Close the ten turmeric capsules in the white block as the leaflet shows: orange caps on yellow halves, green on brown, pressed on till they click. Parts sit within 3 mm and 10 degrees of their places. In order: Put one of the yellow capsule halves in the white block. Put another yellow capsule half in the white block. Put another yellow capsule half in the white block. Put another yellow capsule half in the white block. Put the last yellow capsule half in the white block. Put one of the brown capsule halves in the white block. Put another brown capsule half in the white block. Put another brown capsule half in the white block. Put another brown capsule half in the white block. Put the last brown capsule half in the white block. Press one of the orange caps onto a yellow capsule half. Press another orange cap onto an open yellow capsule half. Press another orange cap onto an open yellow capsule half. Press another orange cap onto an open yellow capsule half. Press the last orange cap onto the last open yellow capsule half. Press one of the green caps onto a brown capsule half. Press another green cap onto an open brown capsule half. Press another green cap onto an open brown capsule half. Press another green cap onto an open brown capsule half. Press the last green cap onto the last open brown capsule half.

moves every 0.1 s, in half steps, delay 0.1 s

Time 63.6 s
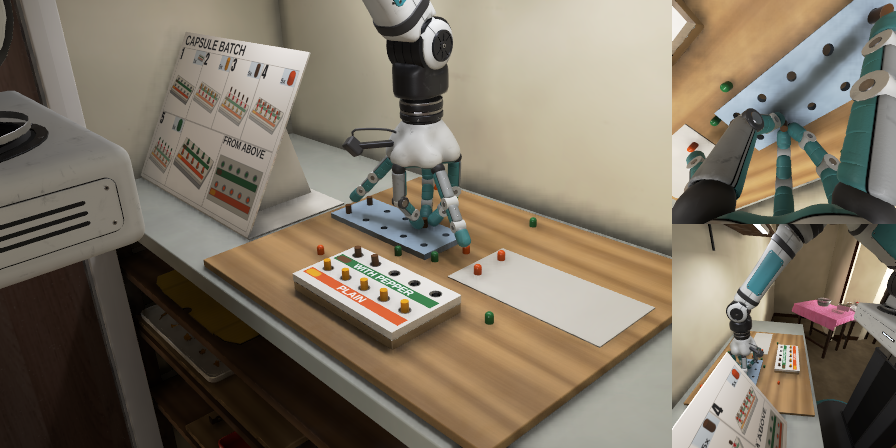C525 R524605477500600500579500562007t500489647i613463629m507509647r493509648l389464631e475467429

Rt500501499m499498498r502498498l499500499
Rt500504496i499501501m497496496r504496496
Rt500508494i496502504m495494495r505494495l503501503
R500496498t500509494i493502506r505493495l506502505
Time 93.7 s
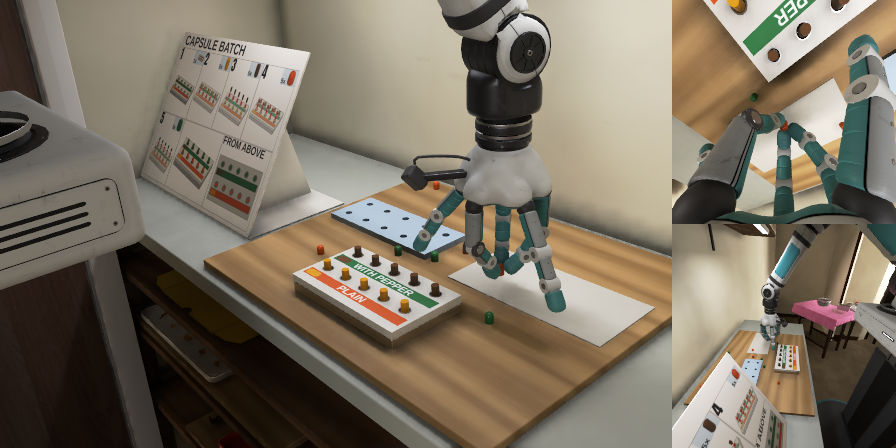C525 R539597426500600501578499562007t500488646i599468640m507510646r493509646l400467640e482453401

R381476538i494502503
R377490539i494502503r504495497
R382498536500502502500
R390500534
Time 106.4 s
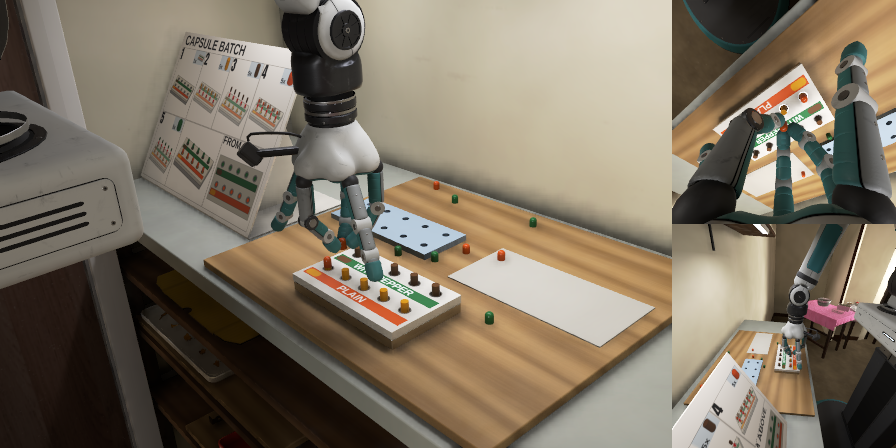C525 R494592436500600500579500562008t500488646i595469643m507509646r492509646l401468640e459438406

hold
hold
R500508498
R500520498
R500526498
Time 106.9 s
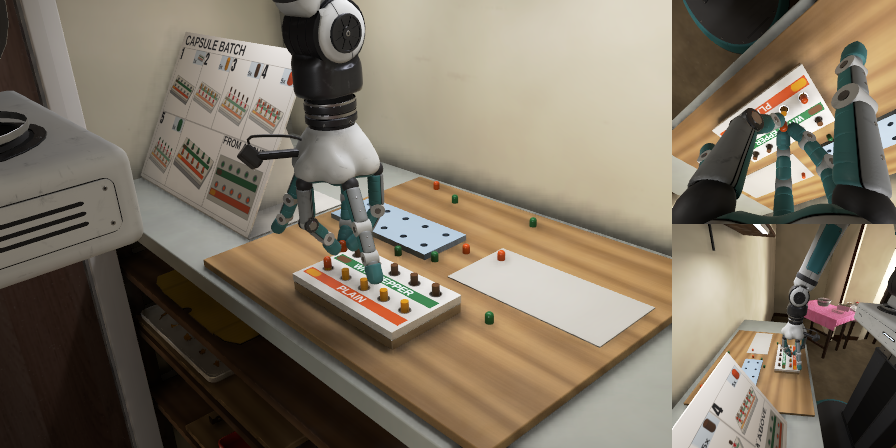C525 R494593436500600500579500562008t500488646i595469643m507509646r492509646l401468640e460438407

R500524498
R500522498
R499520496
R499514496
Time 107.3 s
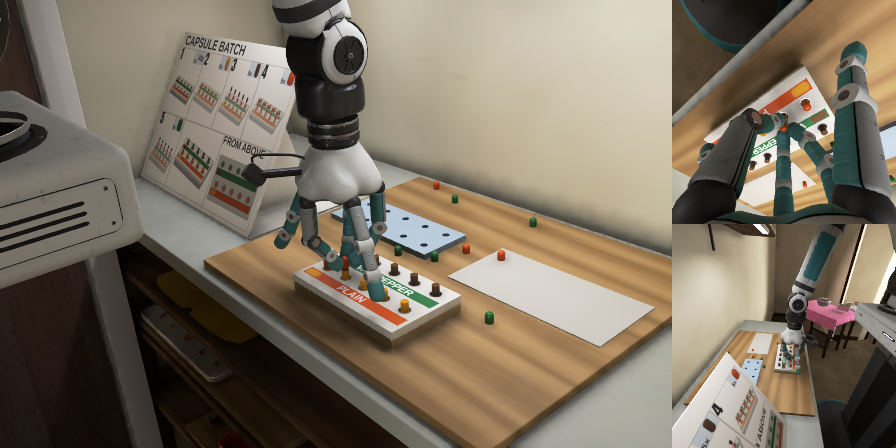C525 R494599436500600500579500562008t500488646i595469643m507509646r492509646l401468640e464443410

R500508498
R500504498
hold
hold
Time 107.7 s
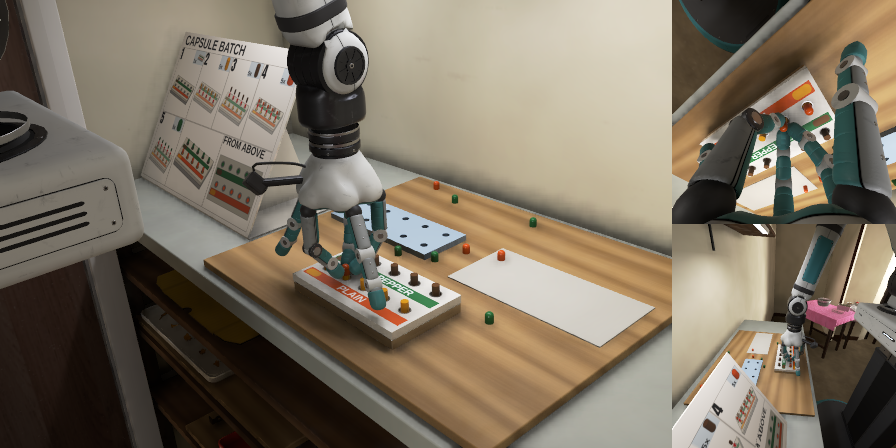C525 R494601436500600500579500562008t500488646i595469643m507509646r492509646l401468640e465444411

R499502498t499511494i506498496m495493495r505493496
R499508498t499519488i507498495m491487490r509487491l498500499
R499508498t499525482i506498496m487482485r513483486l499500499
R499506498i504499497r513482486
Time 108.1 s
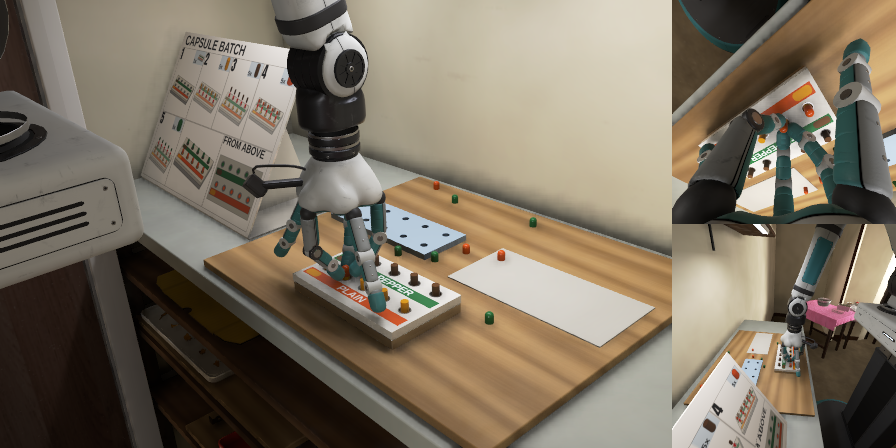C525 R494602436500600500579500562006t500490646i597469642m506509646r493509646l399467640e466444412

R499510498t499524483i503499498
R500512498t499523483
R500514498t499523483m487484486l497499498
R500516498
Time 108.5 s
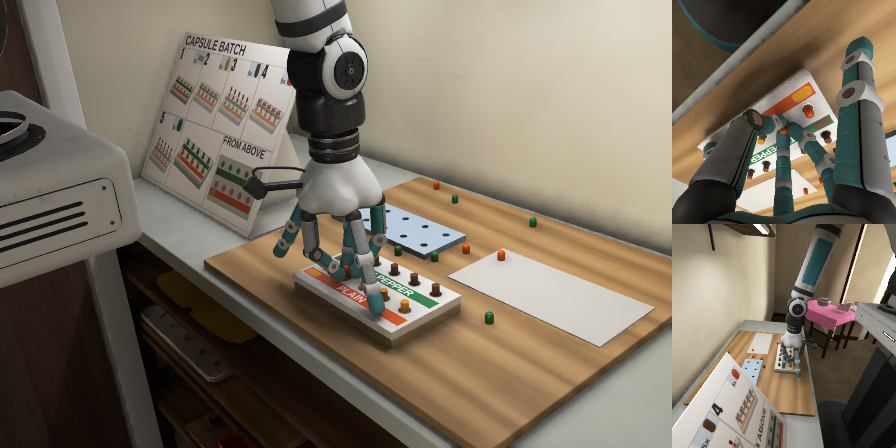C525 R494602436500600500579500562005t500490645i599468641m507508645r492509645l404469642e466445412

hold
hold
hold
R499506496t500512493i500499500m493491494r507491494l499500499
R499498496t500501500i500500501m500499500r500499500l501500500
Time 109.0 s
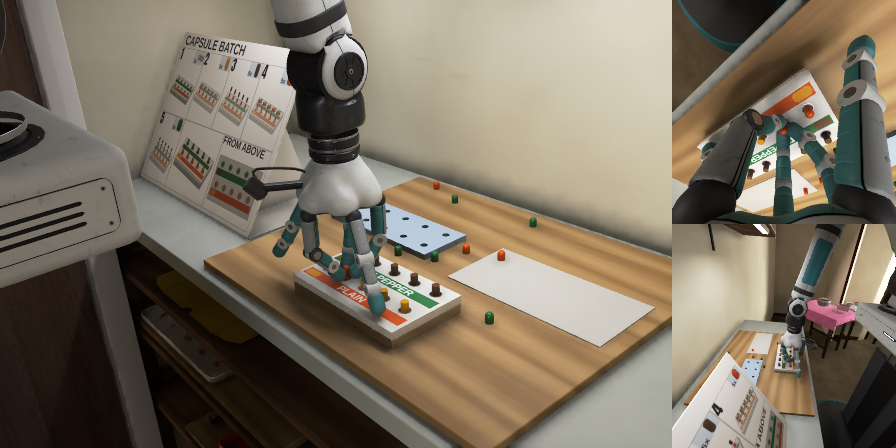C525 R494602436500600500579499562005t500490645i599468640m507508645r492509645l402468641e466445412

R499496498t500499500m501500500r500500499
R499496498m500500499r500500499l498499499
R499496498t500500499m500500499r500501499
R501496496t500500499m500501499
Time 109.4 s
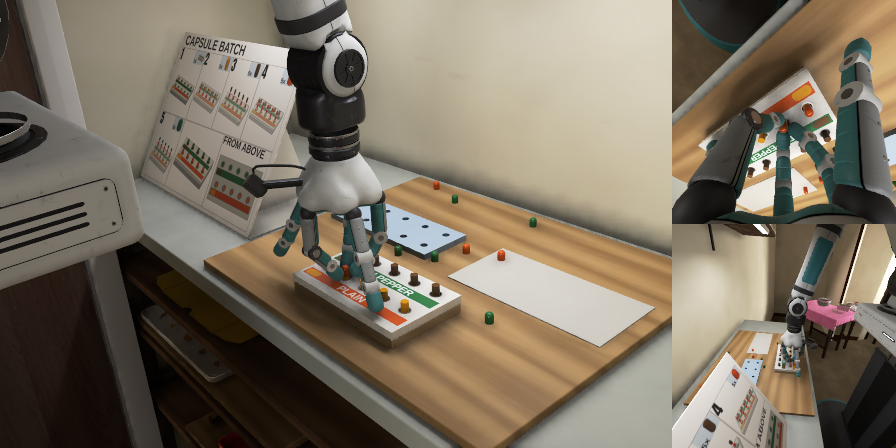C525 R494602436500600500579500562010t500487646i597469642m508509646r491510646l406469644e465444411

R501494496t500498499i503499498m502502499r498503500
R499494498t500498499m502502499
R499494498r499502500
Rt500498500i507498495m501502501l493498495
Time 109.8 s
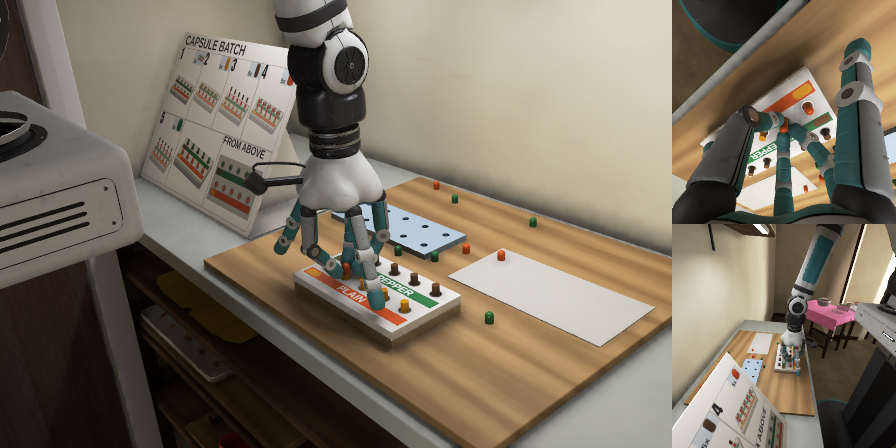C525 R494601436500600500579500562014t500486645i598468642m509511645r490512645l404469642e465444411

R500496498t500498501i509497493m500502502r500501501l488496491
Rt500499502i513496489m500503502l484495487
Rt500502501m498499501r502498501
Rt500504500m497497500
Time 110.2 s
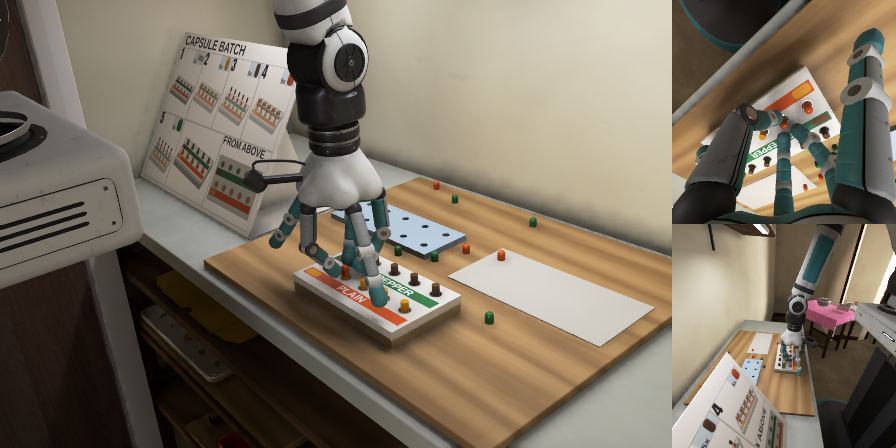C525 R494600436500600500579500562018t500484646i607466635m510514646r490514646l392465634e465443411

R499498498t500505500i505498495m497496500r503496500
Rt500504500m497496500r503496500
Rt500504500m497496500r503496500
Rt500499500m500499500
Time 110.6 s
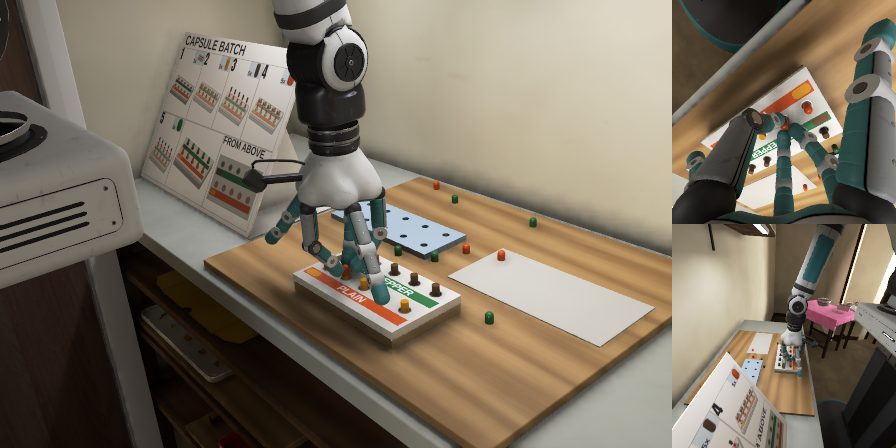C525 R494600436500600500579500562009t500488647i609465633m507510647r492510647l388464630e465443411

Rt500509494i502499498m495493494r505493494l501500500
Rt500519487i499500500m490486489r510486489l503501503
Rt500521486i497501503m489486488r510486488l505502505
Rt500513492i496501503m493491493r506491493l504501504
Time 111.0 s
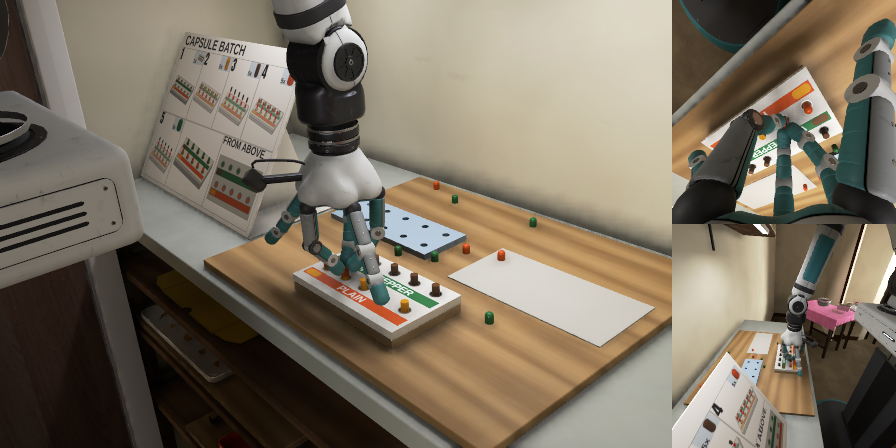C525 R494600436500600500579500562002t500491645i608465633m505507645r495507645l391465633e465443411

Rt500508495m495494495r505494495
Rt500507496m495494496r505495496
R499504496t500503498i498501501m497497498r503498498
R499508496t500500501i499501501m499500500r501500500l497499498
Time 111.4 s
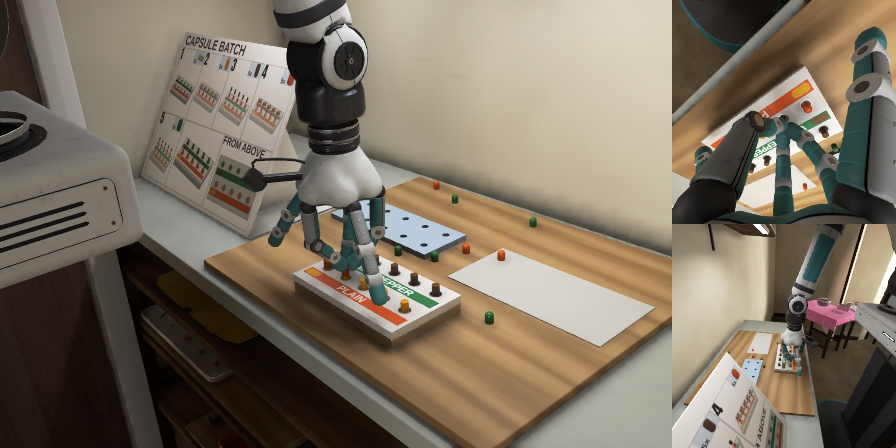C525 R494600436500600500579500562000t500494643i604466637m506506644r494506644l396466637e464443411

R499510498l496499497
R499512498i502500499l496499496
R497512497i502499498m498499499r502500499
R497514495t500499500i502499498
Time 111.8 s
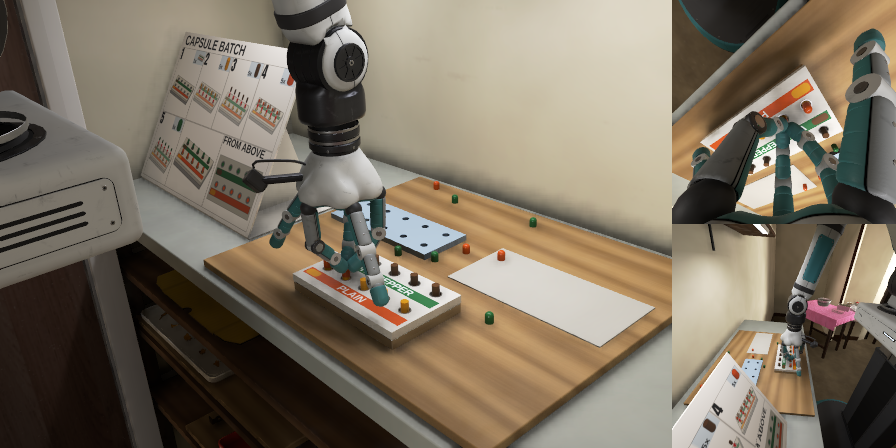C525 R494600436500600500579499562000t500494644i604466637m506507645r493506645l394465635e465443411

Rl497499497
hold
hold
R499510498m499499500l496499497
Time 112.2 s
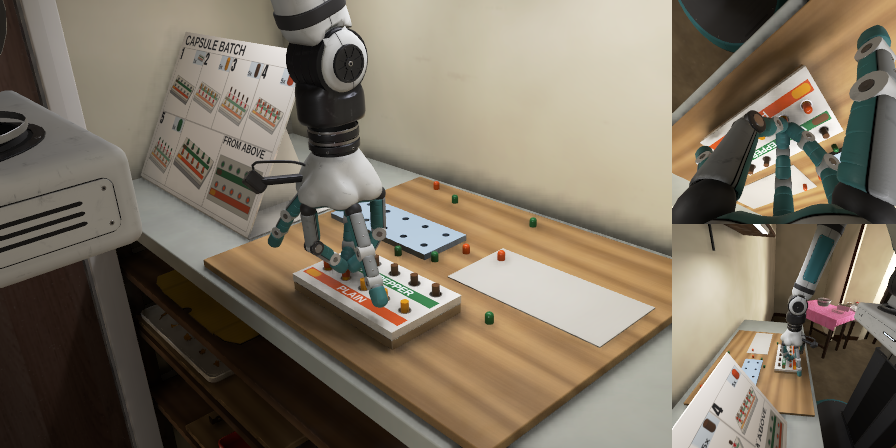C525 R494600436501600501579499562000t500494643i606466635m506507644r494506644l396466637e465443411

R499506496m499500500r501500500l499500499
R499502496t500499500m500501500r500501500l501500500
Rm500501500l501500501
R499500498t500499500m500501500r500501500l503501502
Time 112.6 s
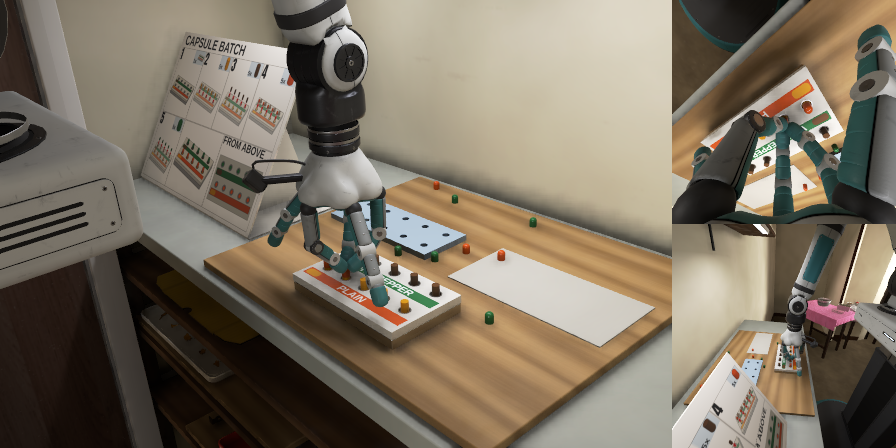C525 R494600436500600500579500562002t500494643i606466635m507507645r493507644l396466637e465443411

R499498498t500498500m501501500r499501500
R499498498t500496500m502503500r498503500l502501502
R499496498t500495500m503504500
R499488496t500495501m502503500
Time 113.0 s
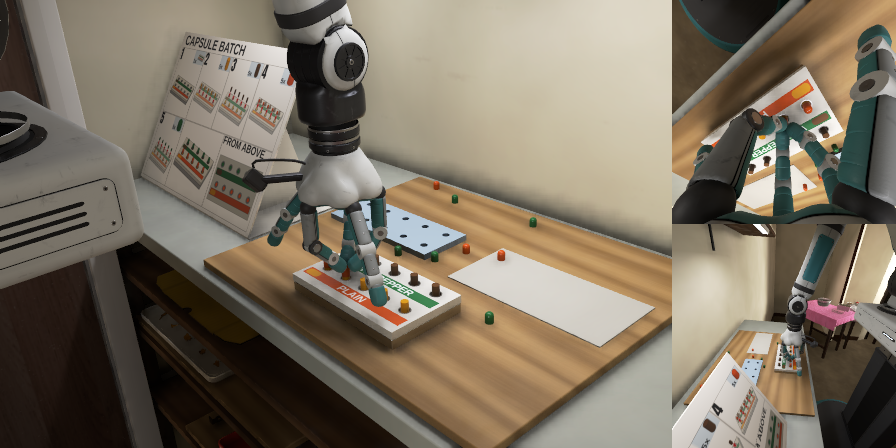C525 R494600436500600500579500562005t500492643i606466635m508508644r492508644l398467638e465443411

R499480496i501500499m501502501r499502501l496499497
R499476498t500496502i504499497m501502501r499503501l493498494
R500476498t500496503i505498496m501503502r499504502l494498495
R502484499t500496502i505498496l496498496
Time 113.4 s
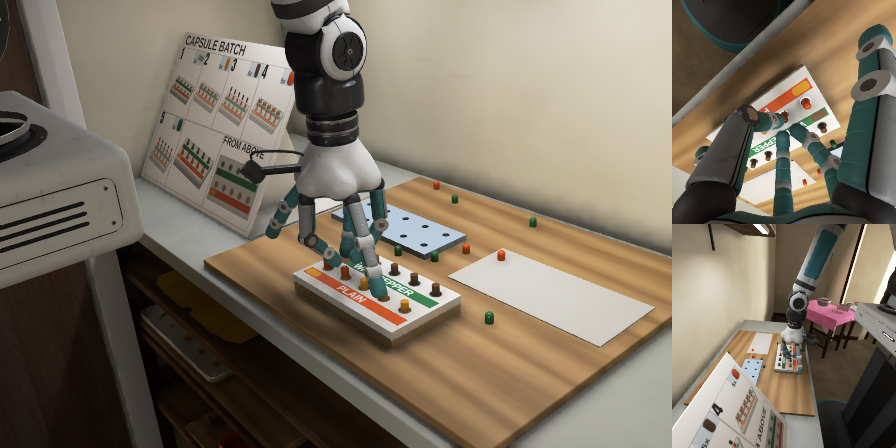C525 R494596436500600500579500562012t500487644i607465634m510512645r491511645l395466636e462441409

R508494502i503499497l496498497
R526498513500502500500t500498501l496499497
R549500525500504500500i501500499m500501500
R580500541500504500500i504499496l496499496
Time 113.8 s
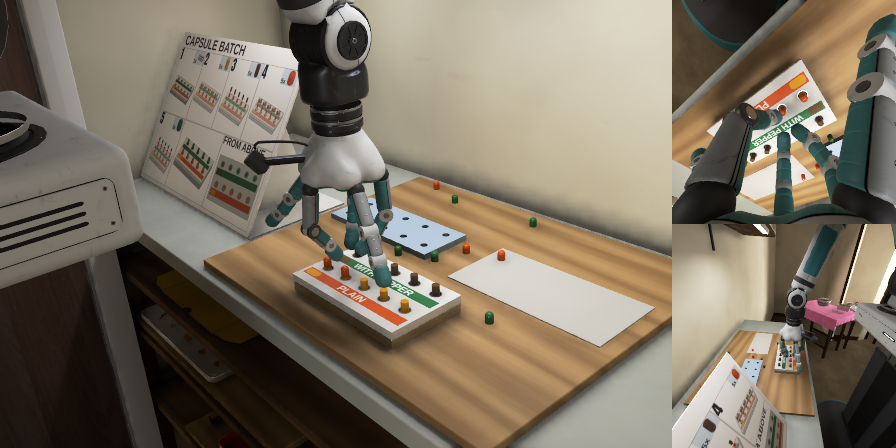C525 R497595437500600500579500561018t500483646i610464632m510514646r490513646l392465633e462440408

R600502552500506500500i504499496
R606504555500508500500r500501500
R600504552500506500500l498499498
R586504544500504498500i504499496
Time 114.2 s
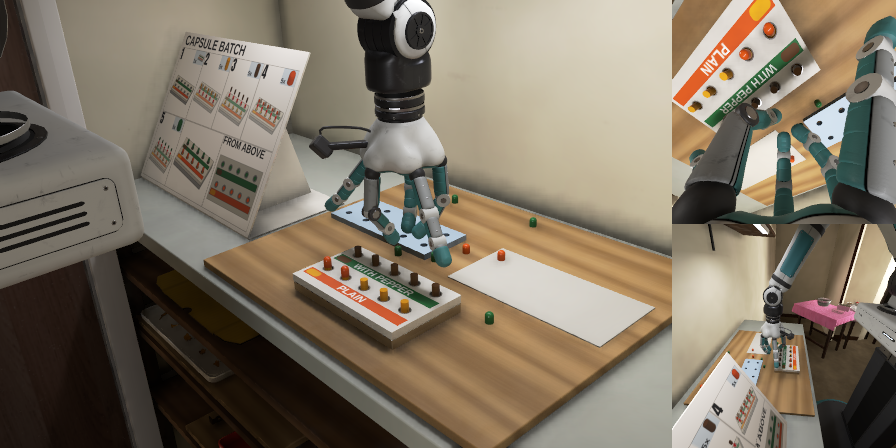C525 R517595448500600500582500558019t500482647i610464632m510514646r490514646l391465633e471449413

R569504536500504498500
R551502525l496499496
R535502517502502499500
R518500509
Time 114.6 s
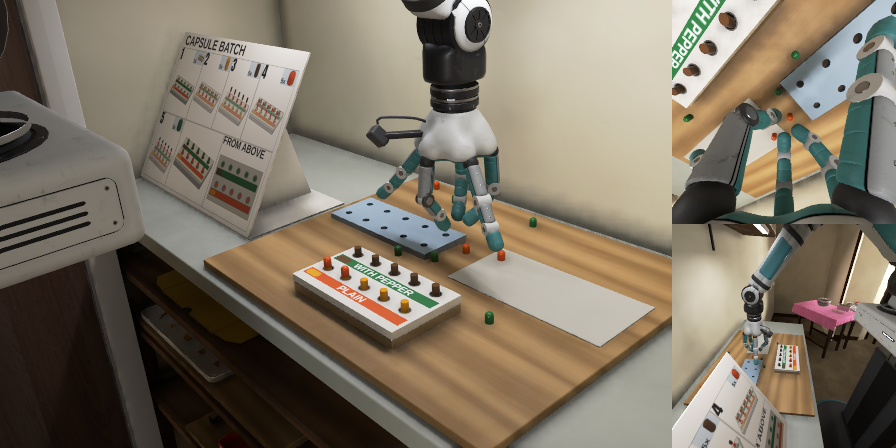C525 R534597457500600499583501555020t500482647i611464631m510514646r490514646l391465632e479459417

R508498502l498499498
R502498499500500500500
R499500498
Rl496499496
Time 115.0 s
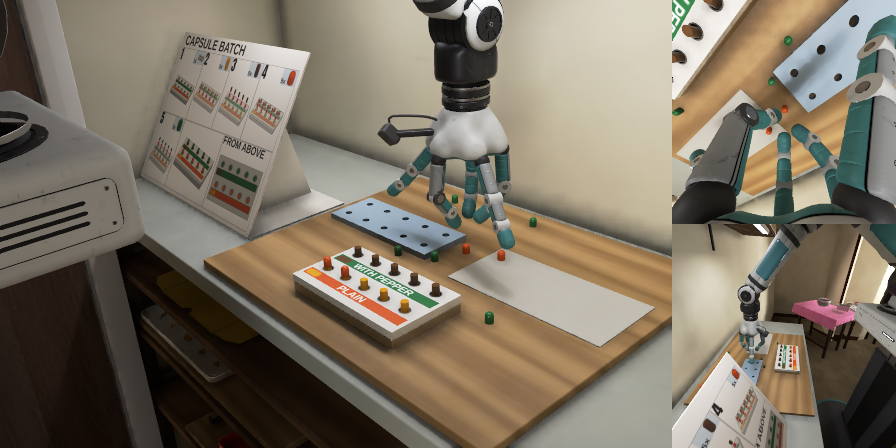C525 R536597458500600500584500555020t500482647i611464631m510514646r490514646l391465633e479459417

hold
hold
R500510498l498499498
R500524498
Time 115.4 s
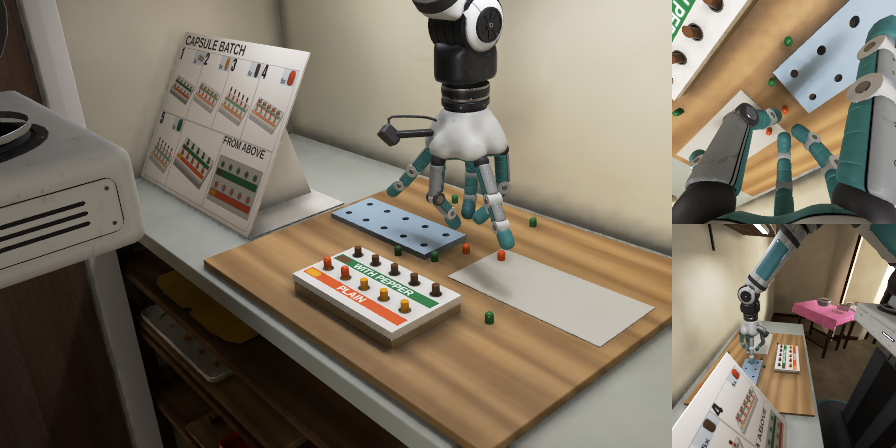C525 R535598458500600500584500555020t500482647i611464631m510514646r490514646l391465632e480460417

R500532500
R500530500t500502499i502499498m499499500r500499500l496499496
R499528498l497499497
R499526498t500506497i500499500m498497498r502497498l498500498
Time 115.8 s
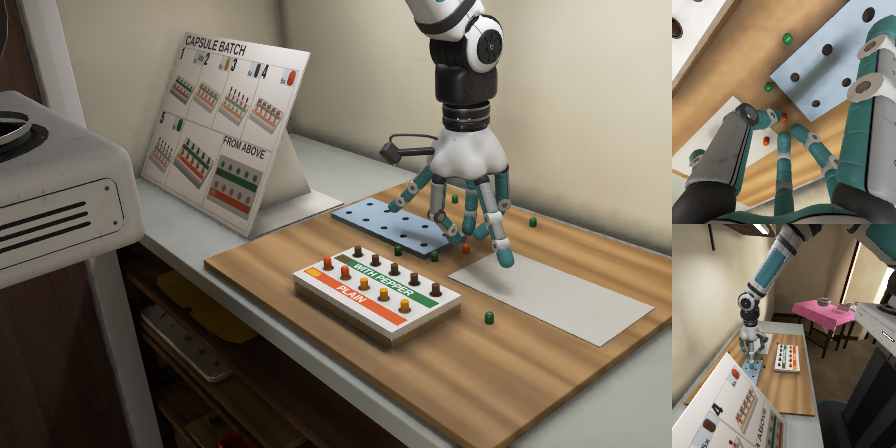C525 R536605458500600500584500555018t500483646i611464631m510514646r490514646l391464632e482465419

R499518498t500500501i501499498m501500500r500501500l497499497
R500510498t500502499i501500499m499498499r501498499l497499497
R499506498t500498501i502500498m501501501r499501501l496498496
Rt500503501m498498501r502498501
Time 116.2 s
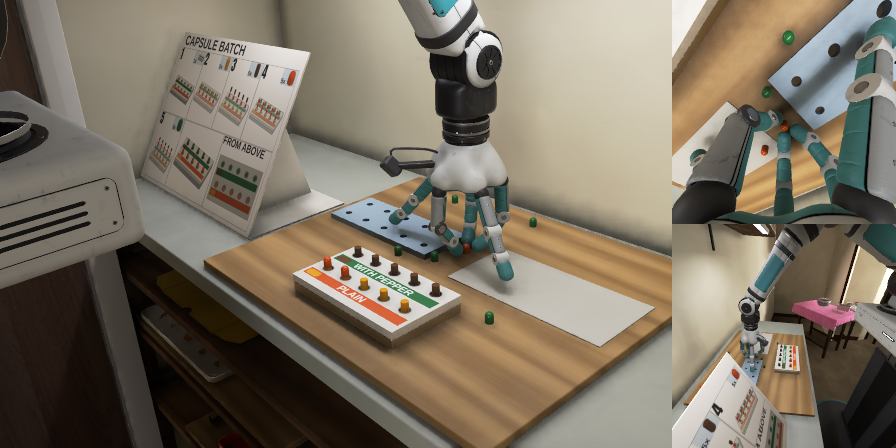C525 R536608458500600500584500555015t500485645i610464632m509512646r491513646l391465633e483467420

R499500498i503499497m498498501r502498501
Rt500504501m498497501r502497501
R499502498t500506500m497496500r503496500
Rt500506500m497495500r503495500
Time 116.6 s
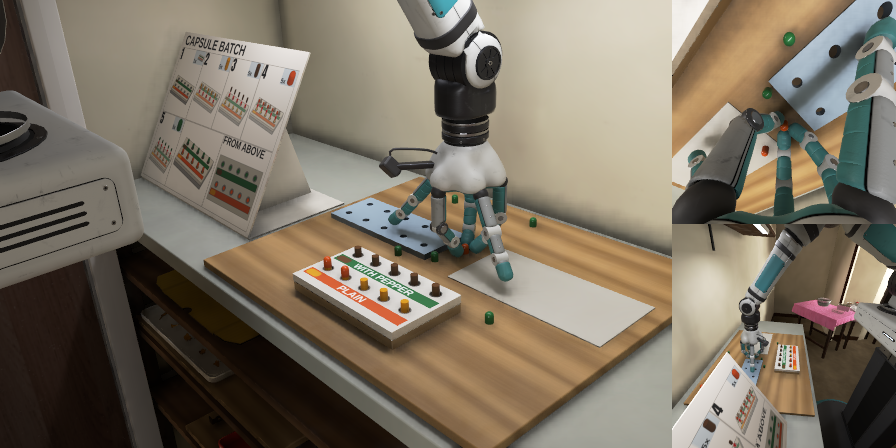C525 R535608458500600500584500555010t500487648i610464632m508511647r492511647l390464632e483467420

Rt500503499m499498499r501498499
Rt500506496i501499499m497496497r503496497l498500499
Rt500509493i498500501m495493494r505494494l501501501
R500504498t500511493i495502504r505493494l505502504
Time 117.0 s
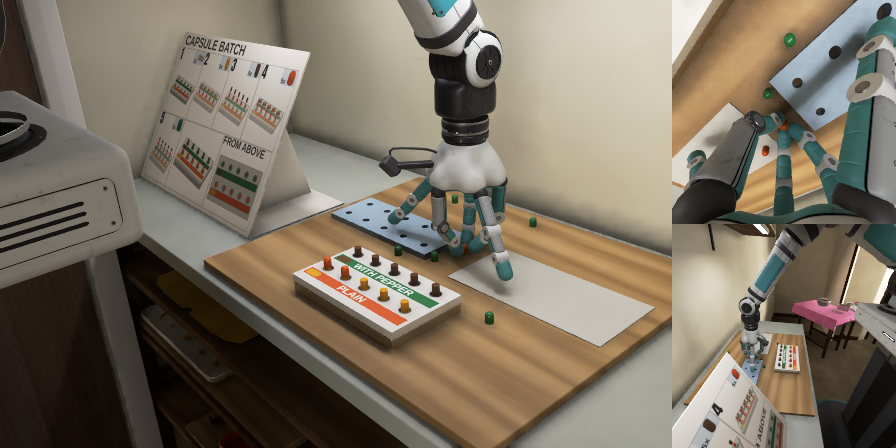C525 R535608458499600500584501555008t500488648i610464632m507510647r493510647l389464631e483467420

Ri494502505r505494496l506502505
Ri494502505l506502505
R502498499i494502505r504494497l506502505
R502494499i494502504r504494496l506502504
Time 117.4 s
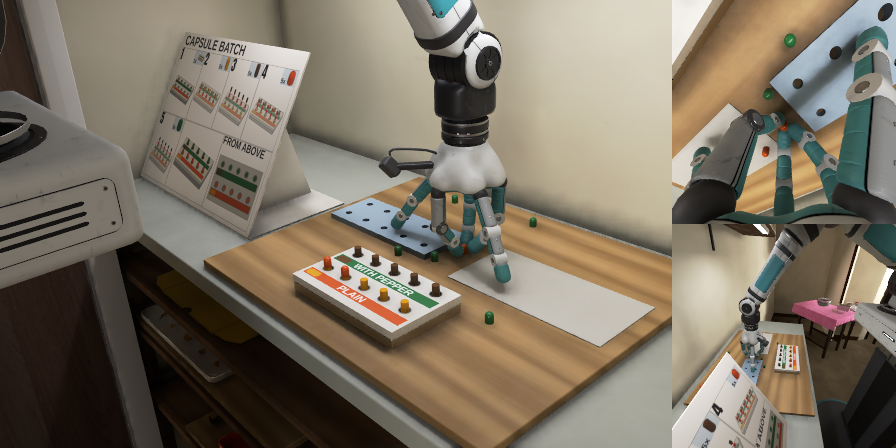C525 R535608458499600500584501555007t500488647i604466637m507509646r493510647l395466636e483467420

R500480498t500510495i495502503l506502504
R495462495
R483448485i495501503m496493496l505502503
R468442473i494502503
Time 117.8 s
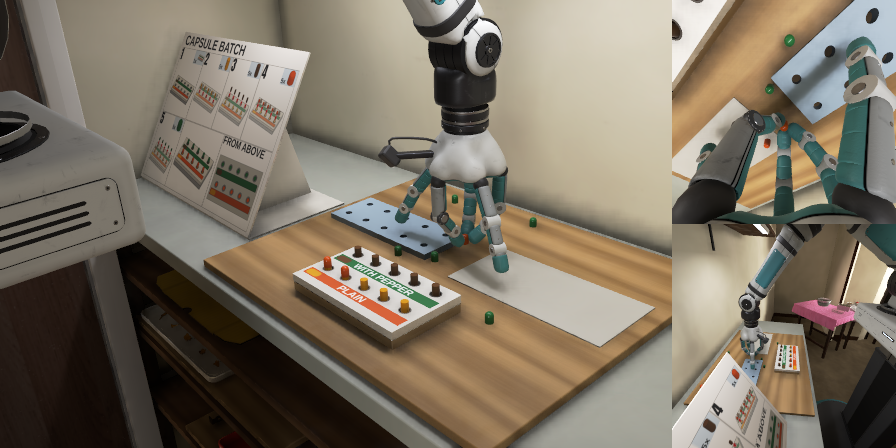C525 R534601457500600500584500555007t500489647i597468641m507510647r493510647l402468641e480461417

R440446450500496500500
R415456427500494500500l504501502
R405474418500494500500i496501502r504493496
R406488421500494502500
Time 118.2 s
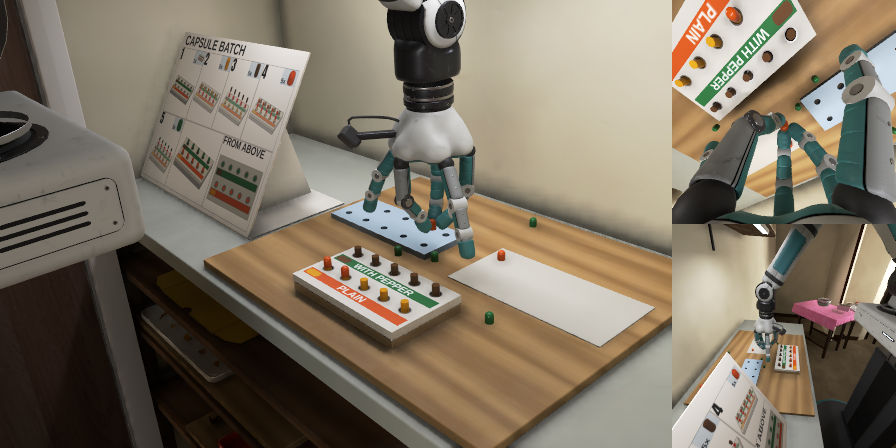C525 R520592446501600501582499557007t500489647i592470644m507510647r493510647l406470643e472449411

R417498430500494502500l503501501
R430500441500494500500
R447498456
R465498468498498501500
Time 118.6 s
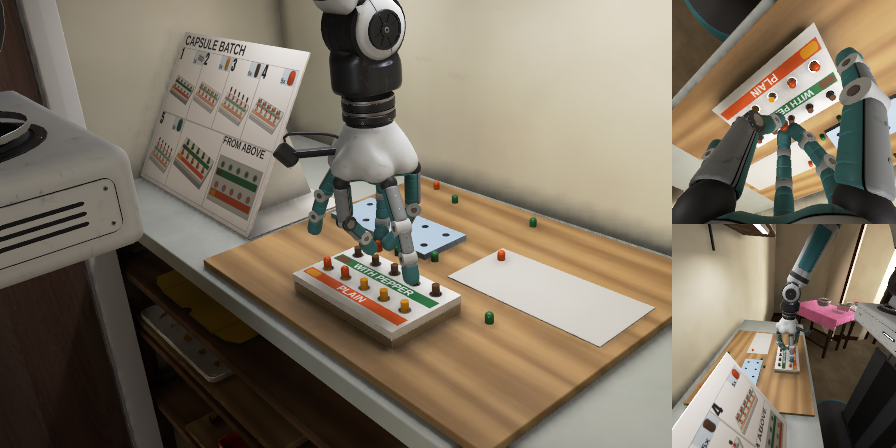C525 R503592432501600501579499561007t500489647i589471645m507510647r493510647l410471645e464440404

R480500481
R490500489
hold
R499498498
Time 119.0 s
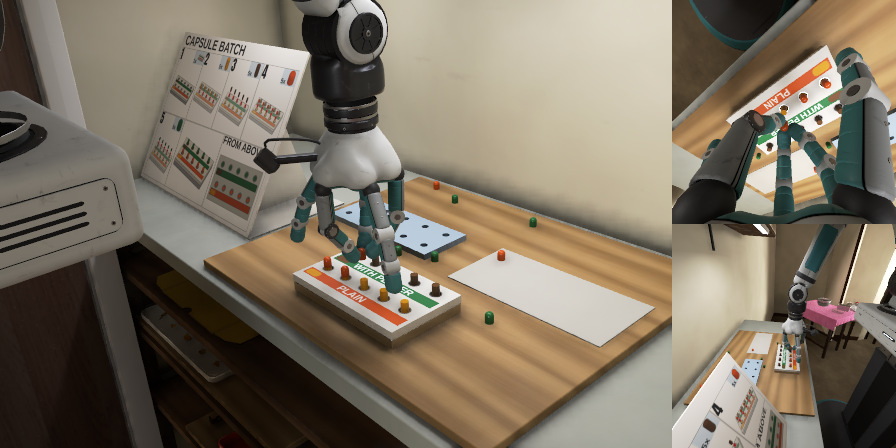C525 R500592429500600500579500561007t500489647i589471645m507510647r493510647l410471645e462438403

hold
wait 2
R500508498
R500520498
R500524498
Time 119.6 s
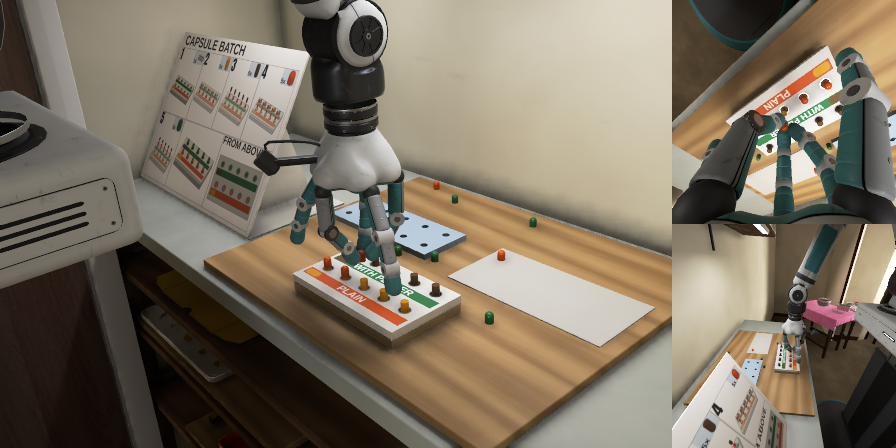C525 R500594429500600500579500561007t500489647i589471645m507510647r493510647l410471645e464439404

R500524498
R500522498
R500520498
R499514498
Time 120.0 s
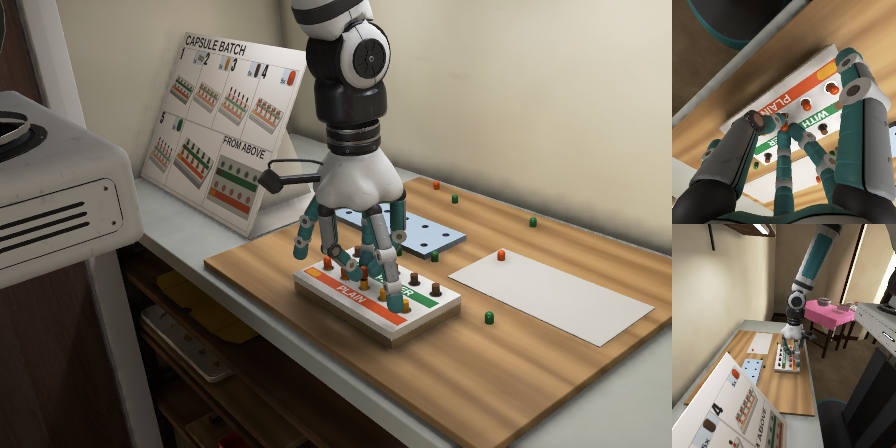C525 R500599429500600500579500561007t500489647i589471645m507510647r493510647l410471645e467443406

R499508498
R499504498
hold
hold
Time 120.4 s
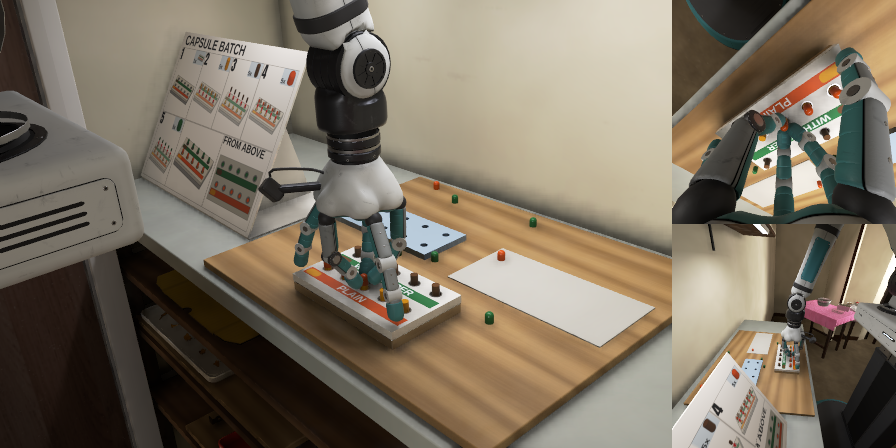C525 R500601429500600500579500561007t500489647i589471645m507510647r493510647l410471645e468444407

hold
R500502498t500515490i503499498m492488492r508489492l498499499
R500506498t500523483m488482486r513483486
R499508498t500525481i502500499m487480484r514481484l499500500
R499508498i499500500l501500500
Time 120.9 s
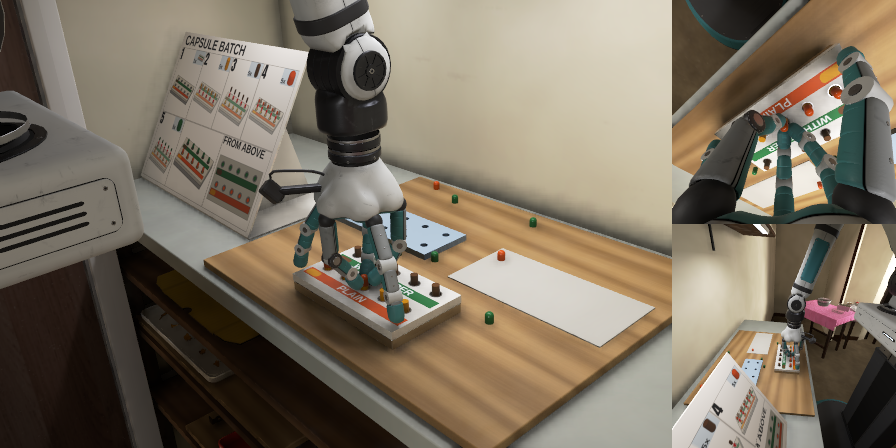C525 R500601429500600500579500561006t500490646i591470644m506510647r494510646l409470644e469444407

R499510498t500524483l502501501
R499512498i498501501
R499514498
R499516498
